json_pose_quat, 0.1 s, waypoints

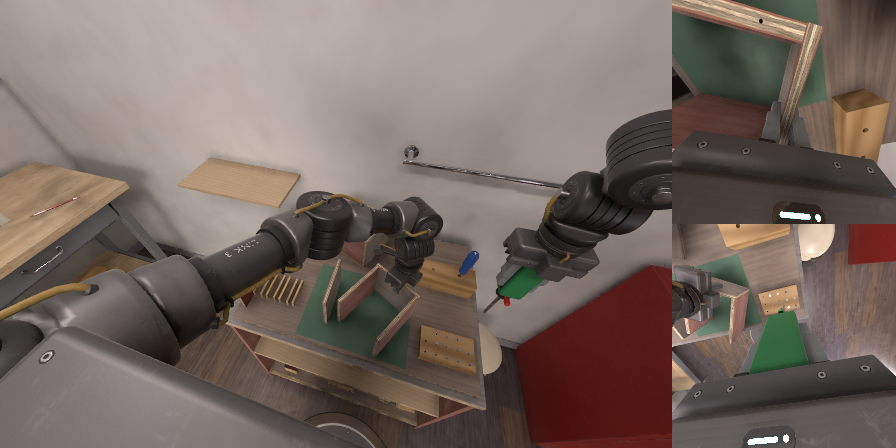R 476 -237 375, 0 0 -100, 2 -100 0, 42. L 543 -43 128, 1 -1 -100, 87 -49 1, 11. Base. Camera 128 24 805, 65 21 -73, 30 -95 0
{"right": {"position": [0.476, -0.237, 0.375], "rotation": [0.002, -1.000, -0.008, -0.002], "gripper": 0.042}, "left": {"position": [0.543, -0.043, 0.128], "rotation": [0.005, 0.862, 0.507, 0.001], "gripper": 0.011}, "base": [0.000, 0.000, 0.000]}

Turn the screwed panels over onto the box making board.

{"right": {"rotation": [0.003, -1.000, -0.011, -0.003], "gripper": 0.032}, "left": {"position": [0.542, -0.041, 0.120], "rotation": [-0.004, 0.862, 0.507, -0.001], "gripper": 0.034}, "base": [0.000, 0.000, 0.001]}
